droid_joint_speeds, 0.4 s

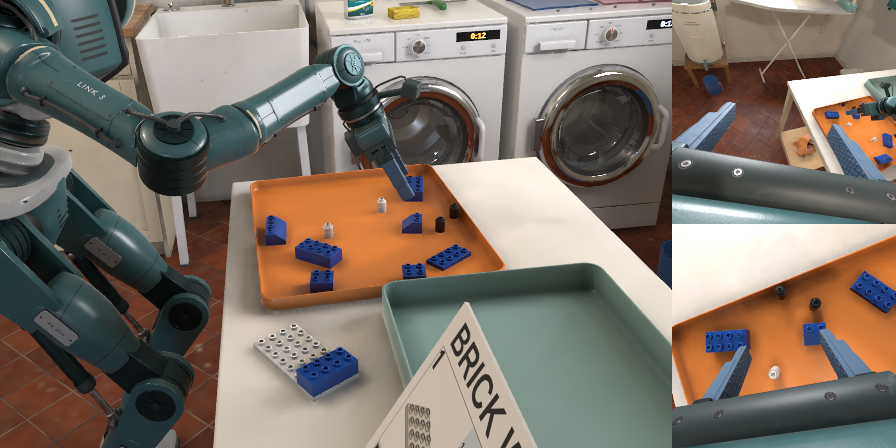R joints 62 28 -62 84 -137 82 48, 613 -160 71, 46 -2 -89, -3 -100 1, 82. L joints 5 97 25 131 -93 54 30, 442 282 379, 82 -29 -50, -35 -93 -4, 110. Torso joints 341. Base. Camera 494 -1158 510, 1 89 -46, 100 -3 -5

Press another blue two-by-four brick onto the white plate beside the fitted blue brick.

[0.14, -0.66, -0.13, -0.65, -0.27, 0.02, 0.38, 0.25, 0.00, 0.01, 0.00, 0.00, 0.00, 0.00, 0.00, 0.00, 0.000, 0.000, 0.000, 0.000]
